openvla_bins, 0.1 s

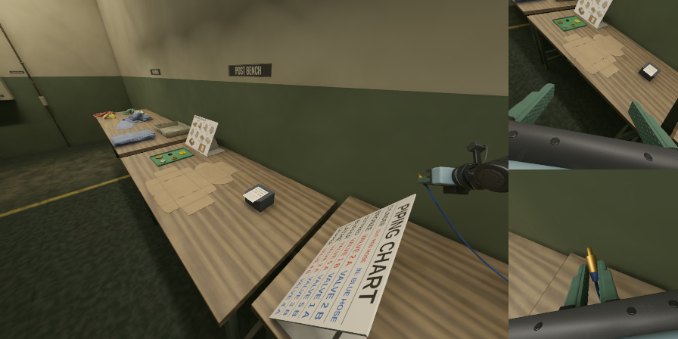R 578 38 570, 14 15 98, 98 10 -15, 15. L -516 39 242, 9 7 99, 99 6 -9, 110. Base. Camera 1405, 0 -87 -49

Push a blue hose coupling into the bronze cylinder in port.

128 113 116 138 132 128 1 128 128 128 128 128 128 255 128 128 128
